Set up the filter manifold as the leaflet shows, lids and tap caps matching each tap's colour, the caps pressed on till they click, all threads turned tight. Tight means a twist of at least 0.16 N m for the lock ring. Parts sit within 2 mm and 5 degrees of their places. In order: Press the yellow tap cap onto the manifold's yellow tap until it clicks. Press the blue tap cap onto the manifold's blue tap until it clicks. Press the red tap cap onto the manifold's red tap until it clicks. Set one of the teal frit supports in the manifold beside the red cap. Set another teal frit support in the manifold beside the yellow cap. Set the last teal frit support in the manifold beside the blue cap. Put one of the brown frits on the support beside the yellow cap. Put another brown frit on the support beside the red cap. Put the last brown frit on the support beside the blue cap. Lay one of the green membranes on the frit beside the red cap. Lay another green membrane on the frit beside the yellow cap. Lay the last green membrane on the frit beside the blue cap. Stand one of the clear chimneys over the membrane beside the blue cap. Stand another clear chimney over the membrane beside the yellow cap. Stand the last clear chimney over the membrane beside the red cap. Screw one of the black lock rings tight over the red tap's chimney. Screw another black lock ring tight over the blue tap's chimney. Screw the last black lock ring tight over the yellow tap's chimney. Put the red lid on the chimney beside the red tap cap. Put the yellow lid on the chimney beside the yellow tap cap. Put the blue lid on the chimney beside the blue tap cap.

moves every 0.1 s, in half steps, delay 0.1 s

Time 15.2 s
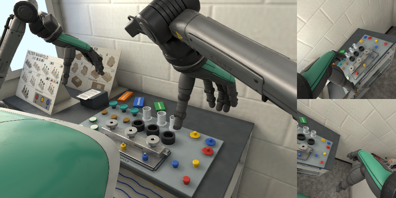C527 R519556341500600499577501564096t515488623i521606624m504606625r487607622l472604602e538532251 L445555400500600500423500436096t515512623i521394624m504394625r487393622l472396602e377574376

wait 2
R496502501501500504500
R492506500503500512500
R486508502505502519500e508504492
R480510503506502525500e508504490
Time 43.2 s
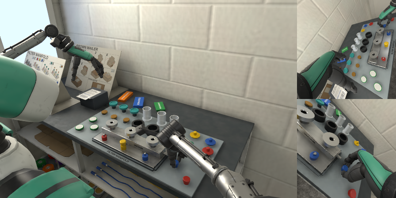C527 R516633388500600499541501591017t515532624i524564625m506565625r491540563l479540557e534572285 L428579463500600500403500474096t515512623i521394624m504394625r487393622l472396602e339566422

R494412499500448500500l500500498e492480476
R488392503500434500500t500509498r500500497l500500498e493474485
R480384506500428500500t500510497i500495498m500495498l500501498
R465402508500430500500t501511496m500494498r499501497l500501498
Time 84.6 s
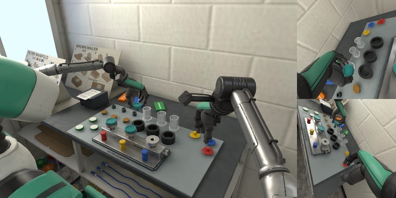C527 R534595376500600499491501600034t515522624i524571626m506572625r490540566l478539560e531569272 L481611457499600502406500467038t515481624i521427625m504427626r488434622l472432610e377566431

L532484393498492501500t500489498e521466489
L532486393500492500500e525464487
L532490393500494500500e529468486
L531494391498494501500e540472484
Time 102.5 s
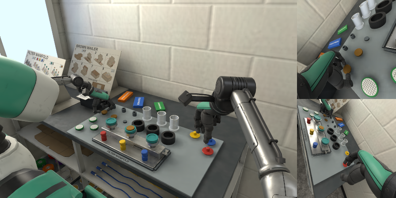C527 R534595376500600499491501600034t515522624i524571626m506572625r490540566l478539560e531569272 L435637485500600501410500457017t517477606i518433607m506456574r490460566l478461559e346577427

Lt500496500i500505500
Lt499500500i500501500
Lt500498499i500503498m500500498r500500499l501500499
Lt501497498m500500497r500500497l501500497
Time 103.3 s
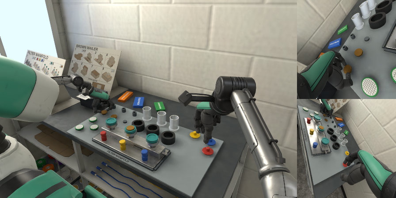C527 R534595376500600499491501600034t515522624i524571626m506572625r490540566l478539560e531569272 L435636485499600501410500457015t518475607i517434608m506456570r490460562l479461556e346577427

L508444476m500500497r500500497l500499498
L516434454
L526436432m500500497r500499498l500499498
L533446413e491478494
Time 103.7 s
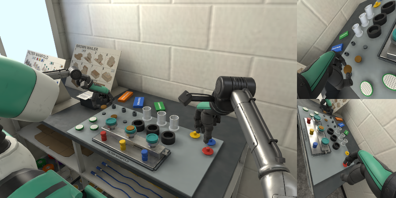C527 R534595376500600499491501600034t515522624i524571626m506572625r490540566l478539560e531569272 L438624478500600501410500457015t518475608i517434608m507456567r490460559l479460554e344574426

L535458405e496478493
L537468401t499496498m500499499r499499499l500499499e500482496
L537478401e510484501
L536486404e514486503
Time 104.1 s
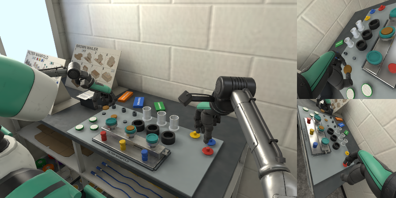C527 R534596376500600499491501600034t515522624i524571626m506572625r490540566l478539560e531569272 L445616457500600501410500456015t517475608i517434608m507456565r490459558l478459552e342570425

L534490408e517484504
L528500421498500501500e520488506
L518506446e515492505
L511508472
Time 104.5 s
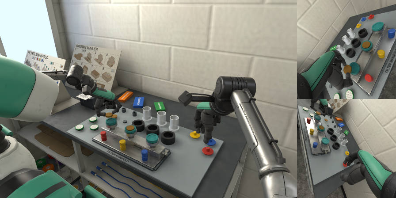C527 R534596376500600499491501600034t515522624i524571626m506572625r490540566l478539560e531569272 L452615440499600501410500456015t517475607i517434608m506455564r490458558l478459552e345567425

hold
L501502497
hold
hold
L504506502
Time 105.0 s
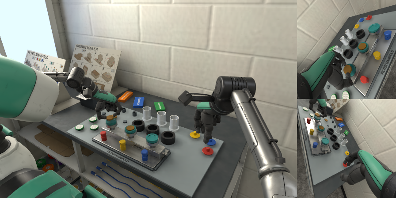C527 R534595376500600499491501600034t515522624i524571626m506572625r490540566l478539560e531569272 L453616437499600500410500456015t517475607i517434608m506455564r490458558l478459552e347567426

L505514504503500501500
L504518502
L501516502
hold
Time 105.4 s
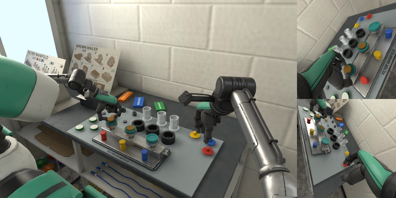C527 R534595376500600499491501600034t515522624i524571626m506572625r490540566l478539560e531569272 L454618438499600502410500456015t517475607i517434608m506455564r490458558l478459552e347567426

L499502498
hold
hold
Lt500497498i500504498
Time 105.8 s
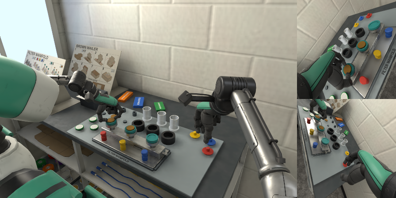C527 R534595376500600499491501600034t515522624i524571626m506572625r490540566l478539560e531569272 L454619438499600502410500456015t517475607i517434608m506455564r490458558l478459552e347567426

L500500500t500499499i500501499
Lt500501500i500499500
Lt500502500i500499500
Lt500503500i500498500
Lt499504500i499495500m500500502r500501502l500501501
L500498500t499506500i499492500m500501505r500500502
Lt499504500m500501507r501503504l501503503
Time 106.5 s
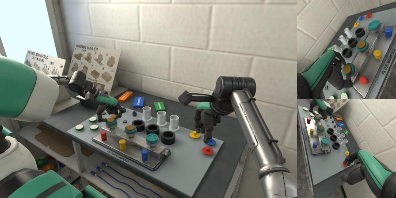C527 R534595376500600499491501600034t515522624i524571626m506572625r490540566l478539560e531569272 L454620438499600502410500456021t516479607i517430608m506455565r490459559l478459553e347567426

Lt500502499m500501507r501502504l501502503
Ll501501505
Lr500500502
Lm500500501r500500502
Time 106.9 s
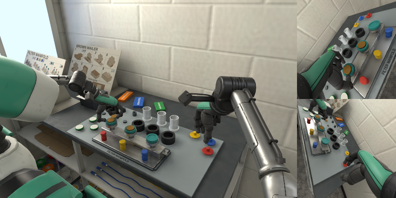C527 R534595376500600499491501600034t515522624i524571626m506572625r490540566l478539560e531569272 L454619438499600502410500456026t516482606i516425608m506457573r491461563l479461557e348567426

L500496500l500500502
L499484506
L498474515r499499501
L494482544
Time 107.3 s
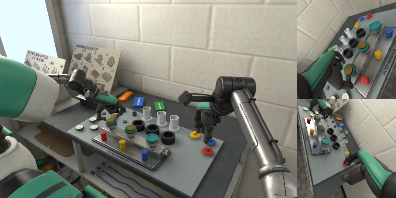C527 R534595376500600499491501600034t515522624i524571626m506572625r490540566l478539560e531569272 L454617439499600502410500456026t516482606i516425608m506457574r491461565l479461559e347567426

L490498575r500499501
L489518599e502510503
L488532609499500498500e509512506
L488546605e515514509
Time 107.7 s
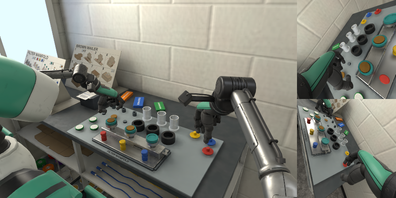C527 R534595376500600499491501600034t515522624i524571626m506572625r490540566l478539560e531569272 L452618455499600501410500456026t516482606i516425608m506457574r490460566l479461560e348568427

L489552592
L492546562
L496536531501500497500
L497520511
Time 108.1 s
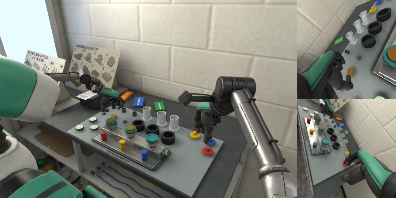C527 R534596376500600499491501600034t515522624i524571626m506572625r490540566l478539560e531569272 L450628472499600501410500457026t516482606i516425608m506457574r490460566l479461560e351572429

hold
hold
hold
hold
L500508500501500502500
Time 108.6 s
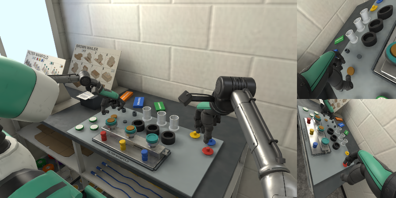C527 R534595376500600499491501600034t515522624i524571626m506572625r490540566l478539560e531569272 L450630473500600501410501457026t516482606i516425608m506457574r490460566l479461560e351573429

L497518499
L497524499
L498524501
L500522500
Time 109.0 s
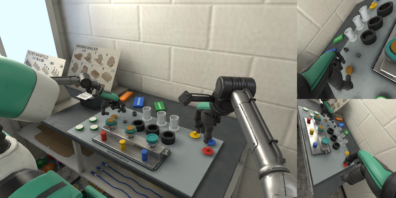C527 R534595376500600499491501600034t515522624i524571626m506572625r490540566l478539560e531569272 L449633473499600501410500457026t516482606i516425608m506457574r490460566l479461560e351574429

L500518500
hold
L500502500
hold
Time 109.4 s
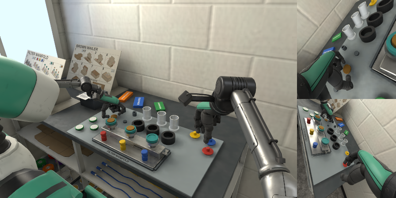C527 R534595376500600499491501600034t515522624i524571626m506572625r490540566l478539560e531569272 L449637473499600501410500457026t516482606i516425608m506457574r490460566l479461560e352575429

hold
Lt501496500i501505499
hold
Li501505500
Lt500498500i500505500
Li500505500
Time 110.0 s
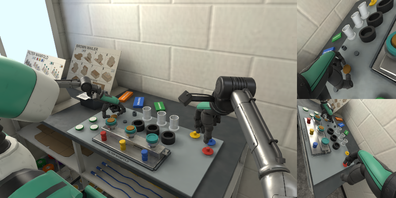C527 R534595376500600499491501600034t515522624i524571626m506572625r490540566l478539560e531569272 L449637473499600501410500457020t517478606i517429607m506457574r490460566l479461560e352575429

Lt500500501i500505500
Lt500504500i501505500
Li501505500
Li501505500
